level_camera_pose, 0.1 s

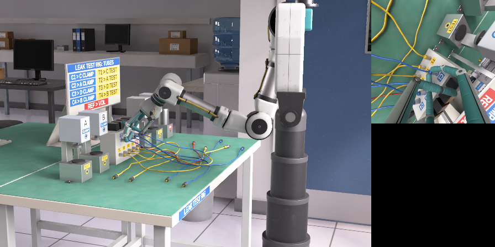R -232 463 2159, -60 76 24, -71 -65 28, 39, tips 0 53 154, 9 -7 196, -10 -7 196. Base. Camera 562, 0 18 98, 100 0 0
R442616790440576524429435528039t500500500i500500500m500500500 B500500500

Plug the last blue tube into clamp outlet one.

R440616790439576524430435528040i477506493m521505495
